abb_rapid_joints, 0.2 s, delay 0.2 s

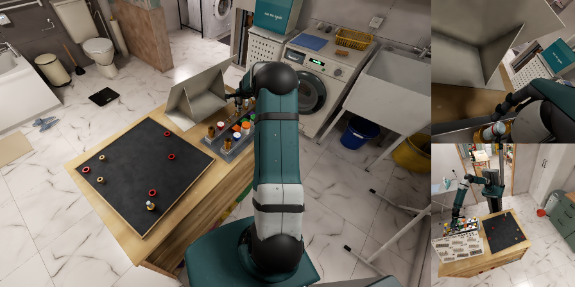R joints 19 47 84 12 0, 708 -204 109, 0 0 -100, 95 -32 0, 7, tips 7 30 125, 26 60 126, 7 44 69. Torso joints 713. Base. Head -18 52. Camera 12 149 778, 59 -19 -79, -31 -95 0
MoveAbsJ [18.7,46.8,84.3,11.7,0.2], vmax, fine, tool0;
g_MoveTo 6.5;
Set_thumb [6.9,30.4,124.9];
Set_index [26.0,59.6,125.9];
Set_middle [6.6,44.2,68.8];
Set_torso [712.8];
Set_base [0.0,0.0,0.0];
Set_head [-18.2,51.8];

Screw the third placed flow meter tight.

MoveAbsJ [18.7,46.8,84.3,11.8,0.2], vmax, fine, tool0;
g_MoveTo 0.2;
Set_thumb [17.3,47.6,122.2];
Set_index [20.7,40.6,120.4];
Set_middle [6.6,44.1,68.0];
